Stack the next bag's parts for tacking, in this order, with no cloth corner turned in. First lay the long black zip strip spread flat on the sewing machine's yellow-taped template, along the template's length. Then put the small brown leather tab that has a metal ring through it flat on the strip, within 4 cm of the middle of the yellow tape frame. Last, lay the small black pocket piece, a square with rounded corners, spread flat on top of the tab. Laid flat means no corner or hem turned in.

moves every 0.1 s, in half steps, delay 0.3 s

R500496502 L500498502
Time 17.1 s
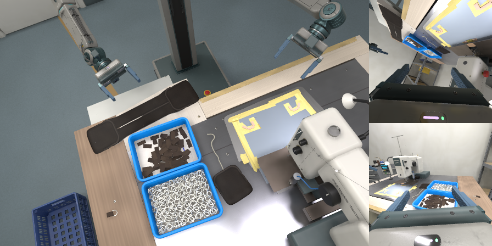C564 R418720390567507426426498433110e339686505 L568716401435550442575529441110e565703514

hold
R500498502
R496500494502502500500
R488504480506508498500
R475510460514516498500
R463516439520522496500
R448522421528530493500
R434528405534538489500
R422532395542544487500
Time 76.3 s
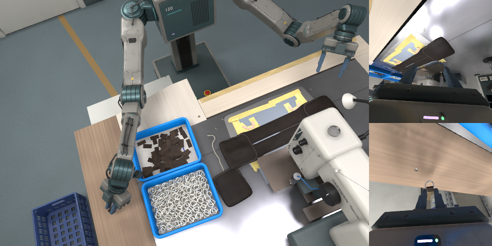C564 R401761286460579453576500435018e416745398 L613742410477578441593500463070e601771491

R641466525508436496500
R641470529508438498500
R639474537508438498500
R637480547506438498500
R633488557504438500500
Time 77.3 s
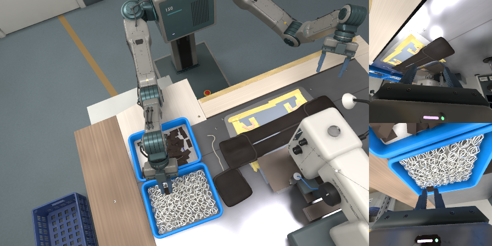C564 R457751301508584447599501516018e432754402 L613742409477578441593500463070e601771491

R629498568500440500500
R629496568500440500500
R629498570502440500500
R629498570502440498500
R629496570500438498500
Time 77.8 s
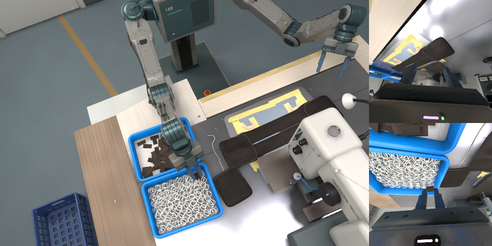C564 R485751314530584455583501556018e443759406 L613742410477578441593500463070e601771491

R627496570500438498500
R625498572500440500500
R621504576500442498500
R618510582500444496500
R610520588498446494500
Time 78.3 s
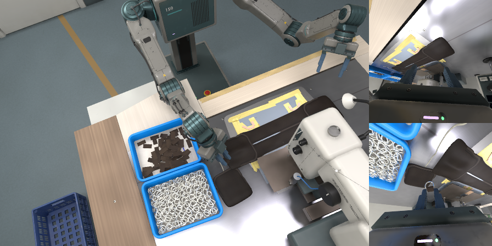C564 R512751328546584472551500586018e454757410 L613742410477578441593500463070e601771491

R604526592498448492500
R600532596500448492500
R600532596500448490500
R600532598500448492500
R598534596502450492500
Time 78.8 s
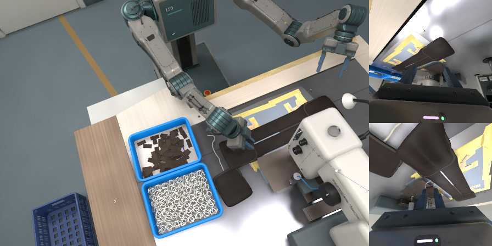C564 R536755345556583492514500599018e466756416 L613742410477578441593500463070e601771491

R590534588502454492500
R575536575502462492500
R555536553502474494500
R535534531500486496500
R524528518500494498500
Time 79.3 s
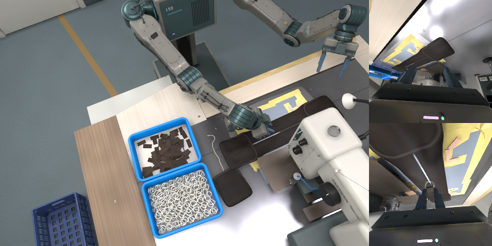C564 R557762364559579513479500598018e475756423 L613742410477578441593500463070e601771491

R520522512
R518518510
R516516508
R512516506
R506514504500500500515
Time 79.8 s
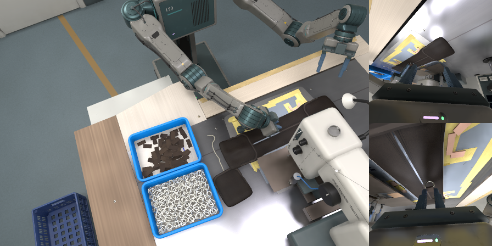C564 R565769369560578519470500595018e479757426 L613742410477578441593500463070e601771491

R502508504
hold
hold
hold
hold
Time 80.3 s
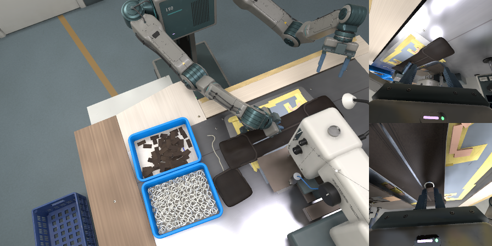C564 R567773370560578519470500595018e480757427 L613742410477578441593500463070e601771491

hold
hold
hold
R496496500
R494496498
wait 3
R498496502
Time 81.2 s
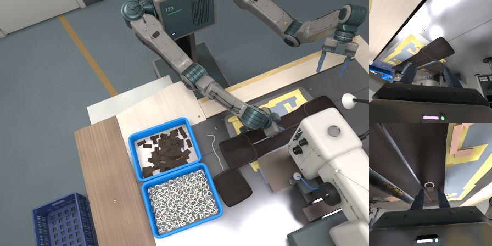C564 R567773370560578519470500595033e480757427 L613742410477578441593500463070e601771491

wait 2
R496484502
R492472498
R482452488500506500500
R470438477500516500503
R453428455500530500500
R437428435500542498504
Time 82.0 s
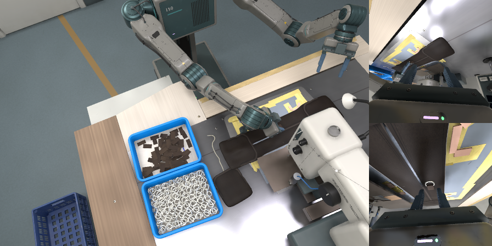C564 R567771370560578519470500595033e480756427 L613742410477578441593500463070e601771491

R422440415500556498500
R412454404500564500500
R408470398500568500500
R404482396500570500504
R404492394498572498500
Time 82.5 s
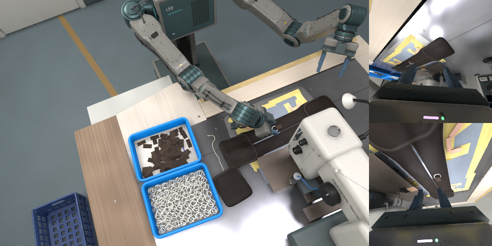C564 R557758360562578505491500600037e476755423 L613742410477578441593500463070e601771491

R402496394498572498500
R402500394498572500500
R402504394500570500504
R404510398500570500500
R406514402498566500500
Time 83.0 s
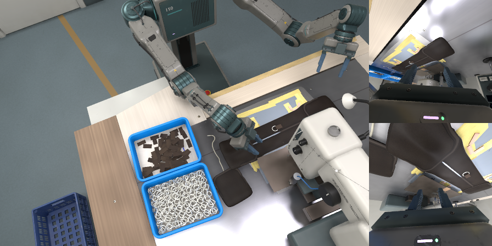C564 R538755338558578475541500591041e468760419 L613742410477578441593500463070e601771491

R418516414498560500500
R433514429498548500500
R455508457498532500500
hold
R490498494
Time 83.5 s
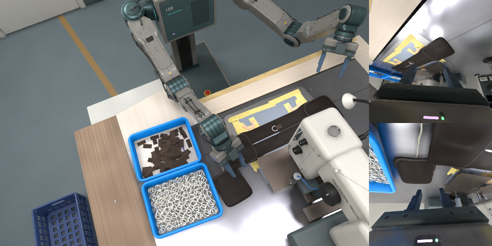C564 R519758317539578451579500562045e461759414 L613742410477578441593500463070e601771491

hold
hold
hold
R500508496
R504520488
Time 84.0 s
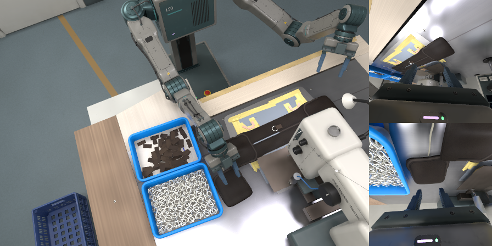C564 R513759311531578445586500550045e460758413 L613742410477578441593500463070e601771491

R508538476502502500500
R509550468
R509554468500504500500
R506548476
R504538486
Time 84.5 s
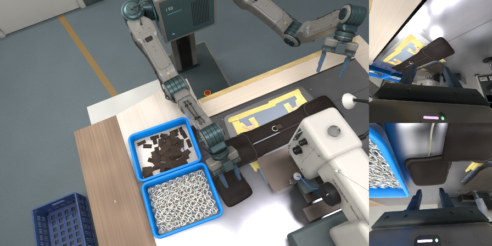C564 R514763308531578446587500550045e460757413 L613742410477578441593500463070e601771491

R500530496
R498524500500500498500
R498520502
R498512502
hold
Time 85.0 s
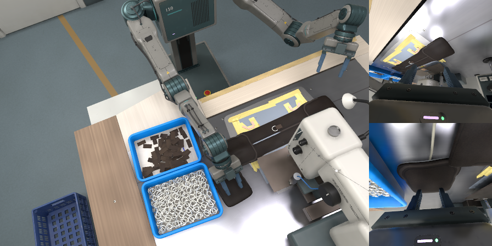C564 R516773304530578445587500549045e460755412 L613742410477578441593500463070e601771491

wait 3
R498506502
R498508502
R498510502
R498512502
hold
hold
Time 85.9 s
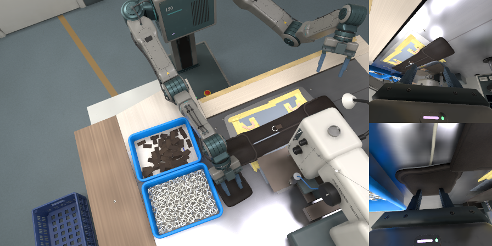C564 R516774304531577445587500549045e459757412 L613742410477578441593500463070e601771491

hold
R498512502502500502490
R498512502502500502490
R498512502502500502490
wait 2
R496514500504500500490
R496512500504500500490
R496512500502500500490
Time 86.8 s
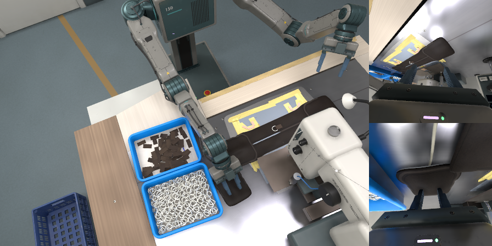C564 R516774304531577444587500549035e459757413 L613742410477578441593500463070e601771491

R496512500502500502490
R498514502502500502491
R498514502502500502492
R498512502502500502494
R498512502502500500494
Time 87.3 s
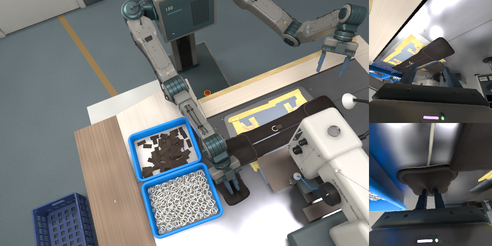C564 R516774304531577444587500549012e459757412 L613742410477578441593500463070e601771491

R496514502502500500494
R496514502502500500495
R496512500504500502495
R496512500504500502495
hold
hold
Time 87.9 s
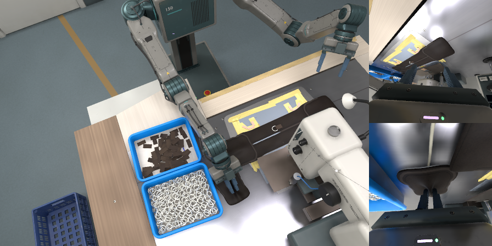C564 R516774304531577444588500548011e459758413 L613742410477578441593500463070e601771491

hold
hold
hold
R498512502
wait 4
R500504496
R502494492
R508478484
R510460480
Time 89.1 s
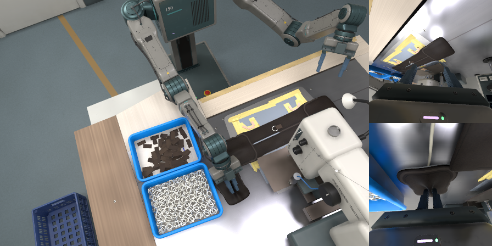C564 R516774304531577444588500548010e459757412 L613742410477578441593500463070e601771491

R512432486500498500500
R512416500498494500500
R521420530498484500500
R533438561500472500500
R550462593500458500500
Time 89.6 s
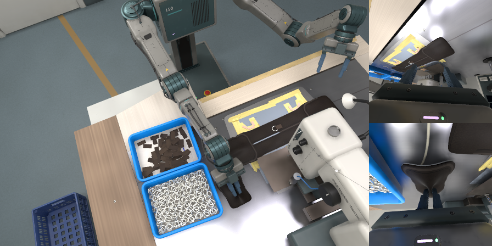C564 R518768301531578446587500549010e460746410 L613742409477578441593500463070e601771491

R564478615500446500500
R576488625500438500500
R582492626502434500500
R590496624502432500500
R594498622502432500500
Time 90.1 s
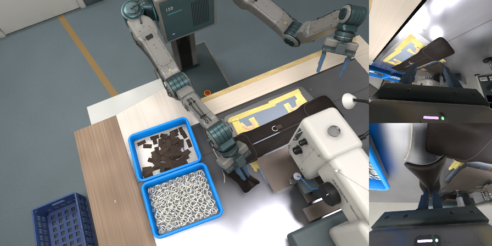C564 R527758316543578454573501569009e463750413 L613742410477578441593500463070e601771491

R598498620500430500500
R596498620500430500500
R596502618500430500500
R596506616502432500500
R596516610502432500500
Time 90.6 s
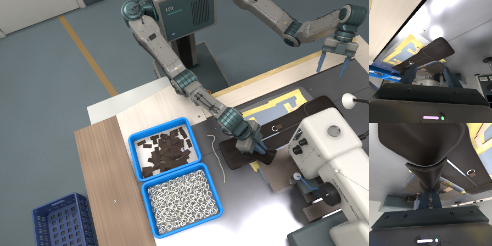C564 R547758340559578479533501594008e470756419 L613742409477578441593500463070e601770491

R594524604500434500500
R578536587500444500500
R555542567500456500500
R529546541500472500500
R508546520
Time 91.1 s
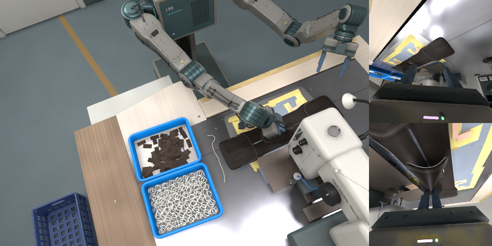C564 R568761363561579509485500599008e479749424 L613742410477578441593500463070e601771491

R498542508
R496534504500498498519
R496520502
R496510502500500500535
R496506502
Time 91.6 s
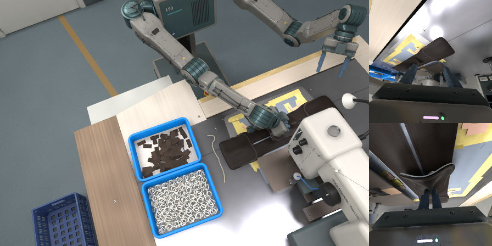C564 R573771369559579519469500595008e482745426 L613742410477578441593500463070e601771491

R496502502500500500534
R496502502
hold
hold
hold
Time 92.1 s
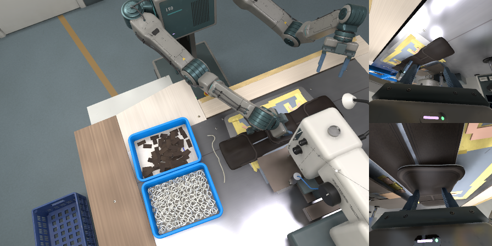C564 R573773369559578519469500595058e482747426 L613742410477578441593500463070e601771491

R494486502
R492470502
R482446500
R470428497
R448416493500502500500
R428412489
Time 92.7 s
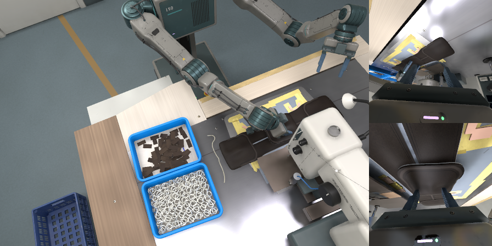C564 R573772369559578519469500595058e482747426 L613742409477578441593500463070e601771491

R406418488502502498500
R392424486502502498500
R386430486502502498500
R388434486500502498500
R400442488502502498500
